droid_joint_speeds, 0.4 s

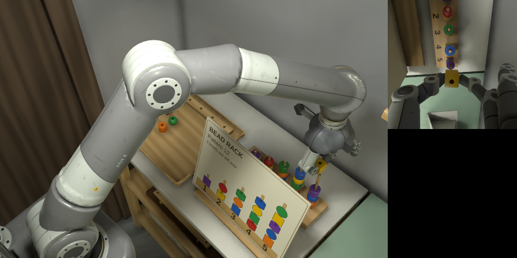R joints 16 35 -17 82 -8 72 -43, 627 -285 229, 5 -1 -100, 98 -20 6, 23, tips 0 -25 175, 30 102 174, 0 21 178, -30 95 176. Torso joints 721. Base. Camera -20 -485 1116, 45 45 -77, 67 -74 -5

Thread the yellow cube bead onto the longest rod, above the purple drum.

[0.13, 0.07, 0.03, -0.12, -0.03, 0.07, -0.27, 0.95, 0.000, 0.000, 0.000, 0.000, 0.000, 0.000, 0.000, 0.000, 0.000, 0.000, 0.000, 0.000, 0.000, 0.000, 0.000, 0.000]
